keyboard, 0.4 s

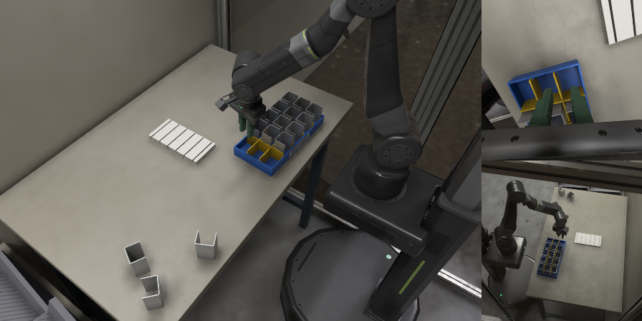R 21 837 857, 0 100 0, -65 0 76, 24. Base. Camera 960, 0 75 66, 100 0 0

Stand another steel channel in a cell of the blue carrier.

> a34 f1 s111 e15
